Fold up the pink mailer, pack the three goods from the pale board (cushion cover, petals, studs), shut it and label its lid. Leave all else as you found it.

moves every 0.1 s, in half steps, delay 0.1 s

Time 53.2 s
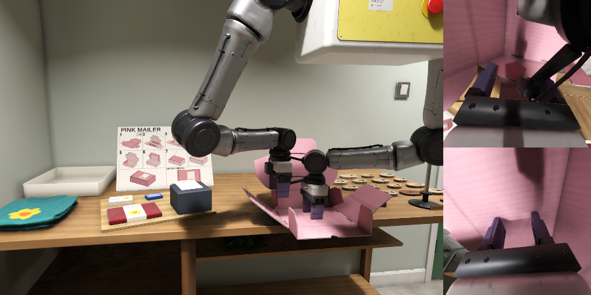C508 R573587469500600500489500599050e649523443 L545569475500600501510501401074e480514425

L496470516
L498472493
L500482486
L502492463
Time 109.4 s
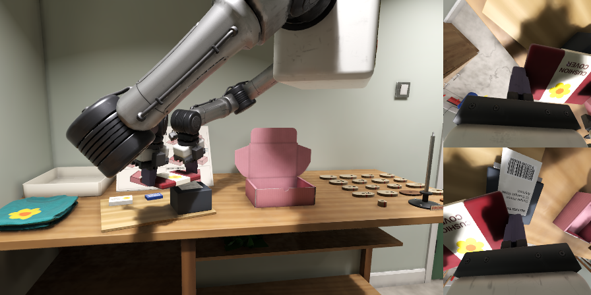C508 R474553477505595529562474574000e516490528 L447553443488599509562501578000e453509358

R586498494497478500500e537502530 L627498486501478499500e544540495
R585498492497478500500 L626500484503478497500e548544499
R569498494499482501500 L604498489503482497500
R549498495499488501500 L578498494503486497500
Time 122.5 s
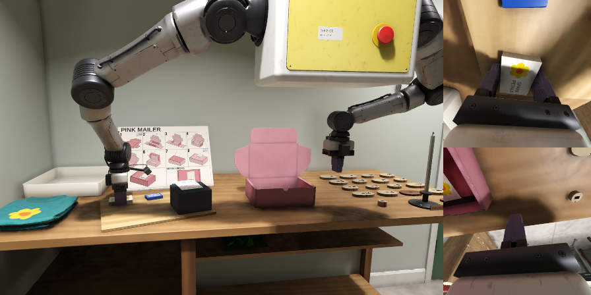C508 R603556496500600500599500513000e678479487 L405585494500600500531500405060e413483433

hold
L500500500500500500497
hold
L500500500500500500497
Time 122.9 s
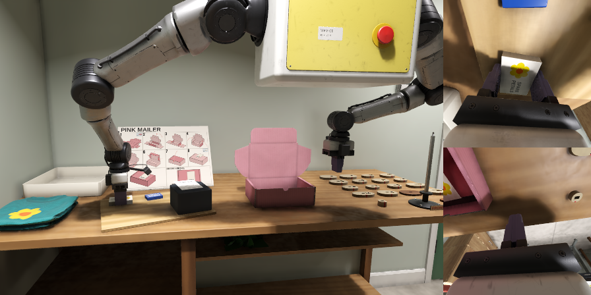C508 R603556496500600500599500513000e678479487 L405585494500600500531500405054e413483433

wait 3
L500474500
L500446500500502500500
L503418500500504500500
L510408501500506500500
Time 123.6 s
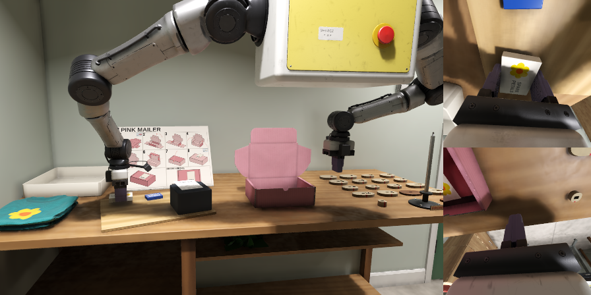C508 R603556496500600500599500513000e679479487 L406580493500600500531500405054e412480432

L528420502500506500500
L548446505499504499500
L579474507499504499500
L603488507500506500500
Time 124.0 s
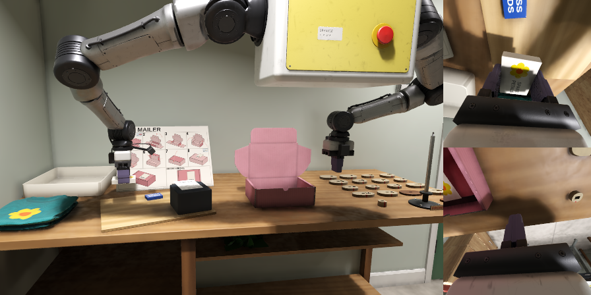C508 R603556496500600500599500513000e678479487 L411564494500600500527500404054e408471427

L620498507500506500500
L623500507499506499500e511522527
Re499494504 L625502508499506499500e515528536
L625500511500506500500
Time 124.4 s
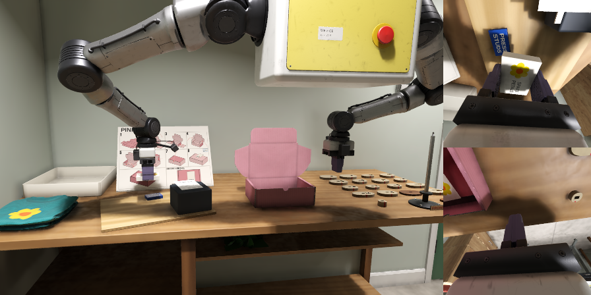C508 R603556496500600500599500513000e678479487 L431562495500600500524500403054e409474430

L626500510500506500500
L625500508500506500500
L623500507500506500500
L625500508499506499500
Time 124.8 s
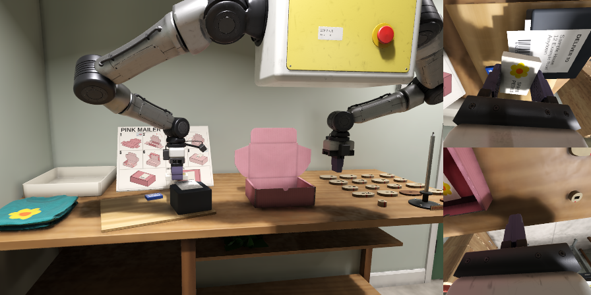C508 R603556496500600500599500513000e678478488 L459562497499600500519500402054e414482438

L625500508500506497500
L625500508501506499500
L623500510500506500500
L625500514e571548568
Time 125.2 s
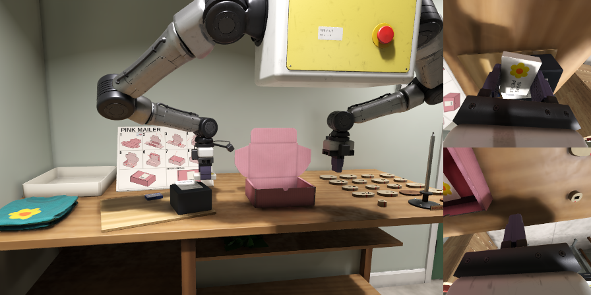C508 R603556496500600500599500513000e678478488 L485562498500600500515500401054e424493449

L623500518500502500500
L622500520
L624500521
L621500524
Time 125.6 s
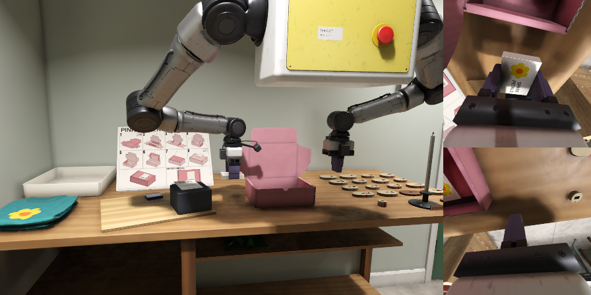C508 R603556496500600500599500513000e678479488 L511562501500600500513500401054e440503462

L622500525
L622500525
L622500525
L618500524
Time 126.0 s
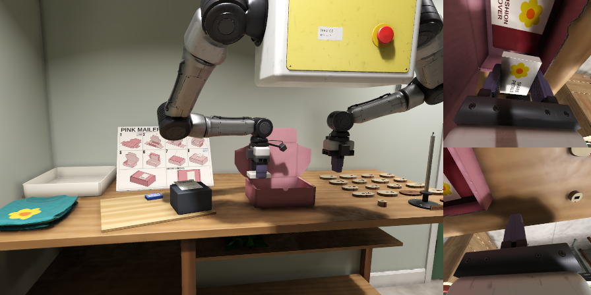C508 R603556496500600500599500513000e678479488 L533562505500600500513500401054e461509473

L607506522
L591516518
L563530513
L538542506
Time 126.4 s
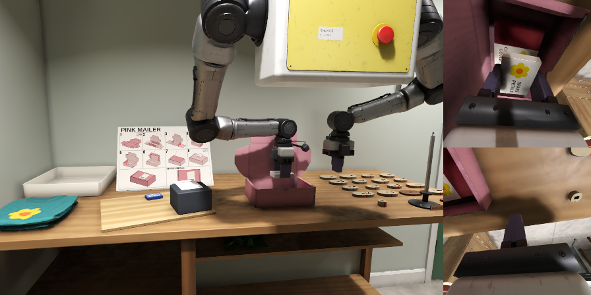C508 R603556496500600500599500513000e678479488 L558564510500600500513500401054e483512479

L516558504
L506566500
L500558500e513510493
L500542500
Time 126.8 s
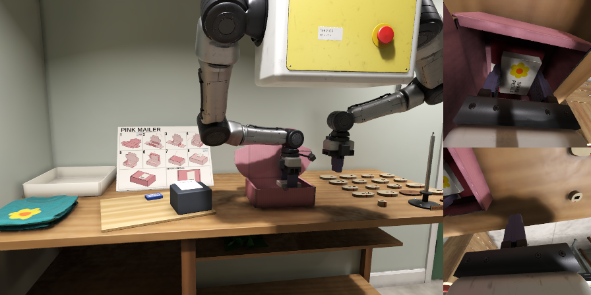C508 R603556496500600500599500513000e678479488 L564575511500600500513500401054e491515478

L500526503
L500518500500500500517
L500510500
hold
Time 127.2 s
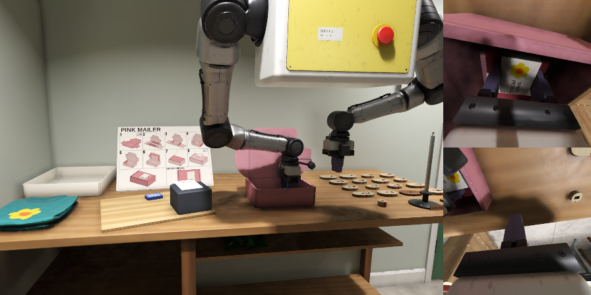C508 R603556496500600500599500513000e678479488 L564582511500600500513500401054e492516477

L500500500
hold
hold
hold
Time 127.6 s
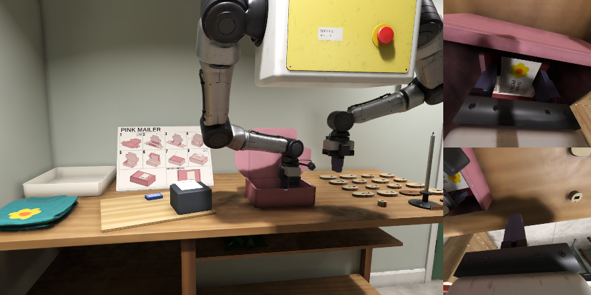C508 R603556496500600500599500513000e678479488 L564582511500600500513500401071e492516477

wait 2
L500474500
L499446501
L494418500
L486410498
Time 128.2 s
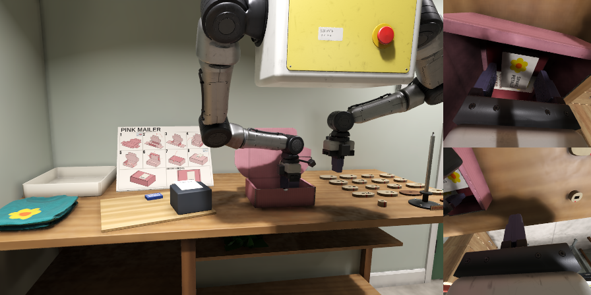C508 R603556496500600500599500513000e678479488 L564577511500600500513500401071e491515478

L467424494500498500500
L447450488500496500495
L415474482500492500500
L389486477500490500500
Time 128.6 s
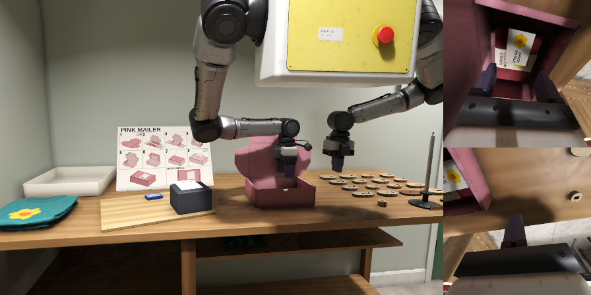C508 R603556496500600500599500513000e678479488 L558562510500600501515501401071e481511480

L375494475499488501500
L373496473497488500500
L375496475499488499500e388474449
L373496473500490500500
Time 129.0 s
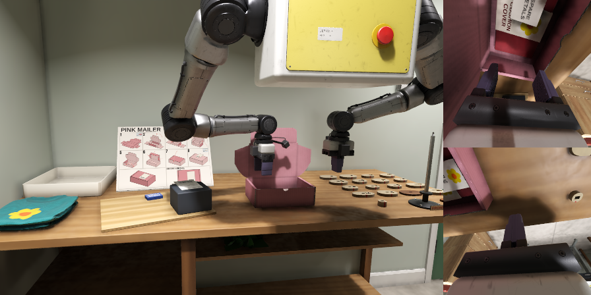C508 R603556496500600500599500513000e678479488 L534560505500600500523500403066e459510472

L374496476500490500500
L374498479499488501500
L374502487499488501500
L373504494500488500500
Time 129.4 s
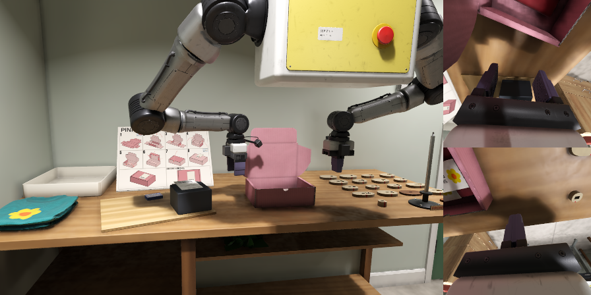C508 R603556496500600500599500513000e678479488 L507559501500600500530500405066e437502459

L373508503500490500500
L373510509500490500500
L374512513500488500500
L372510513500488500500
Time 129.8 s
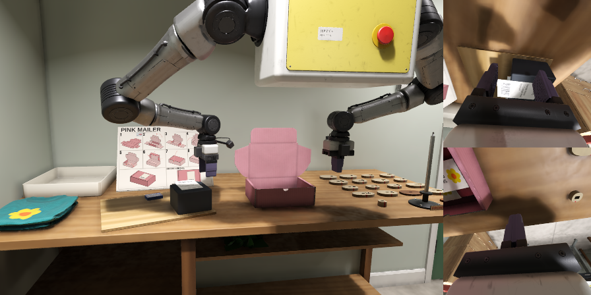C508 R603556496500600500599500513000e678479488 L481560501500600500537500407066e423493447

L372512513500488500500
L373512511500488500500
L373512511500488500500
L379510511500490503500e483470483
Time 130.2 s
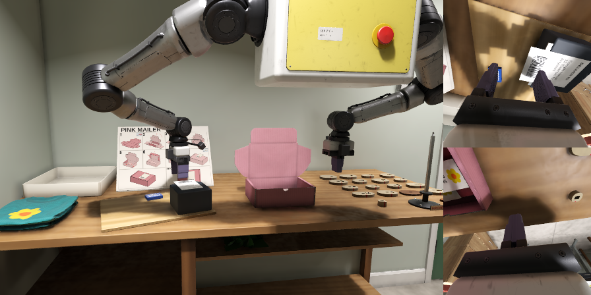C508 R603556496500600500599500513000e678479488 L458562504501600500544500410066e416485439

L398508511501492501500
L427506507501494501500
L462504502500496500500
L487502502
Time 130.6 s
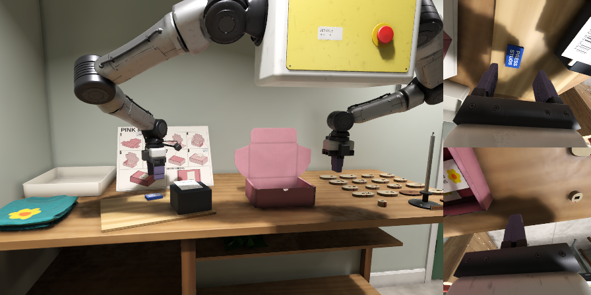C508 R603556496500600500599500513000e678478488 L434564506500600500551500414066e413480436

L499500501
hold
L501502499
L500524500500502500500
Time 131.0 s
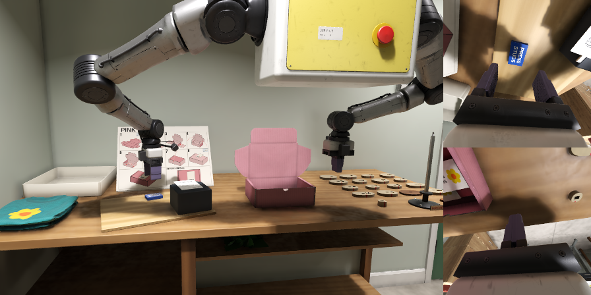C508 R603556496500600500599500513000e678478488 L432565506500600500551500414066e413480436

L500546500500506500500
L501566501500506500500
L501572501500506500500
L500562500
